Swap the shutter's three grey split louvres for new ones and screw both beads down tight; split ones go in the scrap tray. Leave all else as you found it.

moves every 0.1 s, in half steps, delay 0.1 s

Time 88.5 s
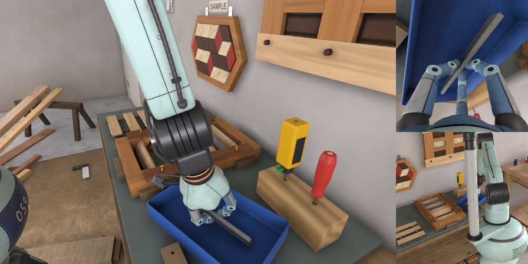C528 R508597338523594525563466570011t500487649i512508647m488508647e460458326

R482478490t500494500i505501500m495501500
R485460494t500486498i512506499m488506499
R489446499t500490498i508504500m492505500
R492442507499502502500t500495498i505503500m496503500
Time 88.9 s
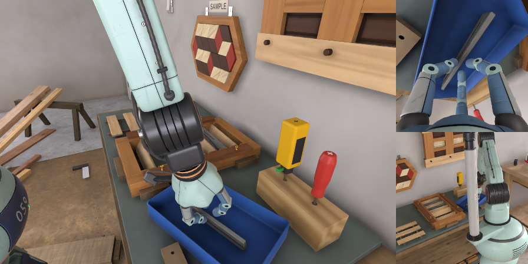C528 R505592337523594525563466570022t500480649i516509647m483509647e456453325

R492452535496506507500t500501499
R492464564491510513500
R493480583488514518500
R496494589488516518500
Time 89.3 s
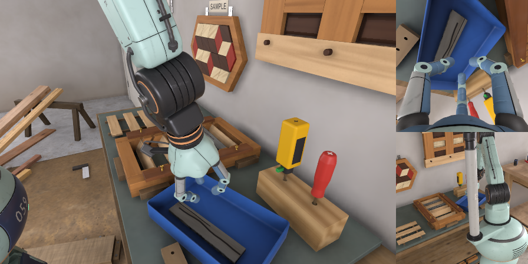C528 R503581344519596521567472568033t500475647i521512647m479512647e448445331

R496504594485518519500
R497504601485518519500
R497504605485518519500
R497506608484520521500
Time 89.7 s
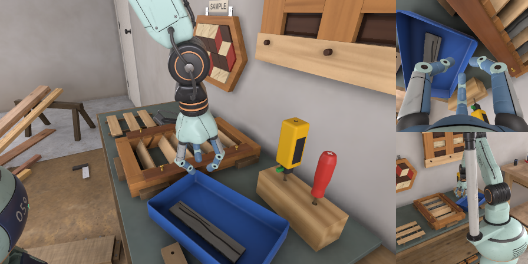C528 R501581365508599509578488561033t500476647i521512647m479512647e448448345

R498506606486520522500
R497506608487520520500
R499508605489516517500
R502514599491512513500
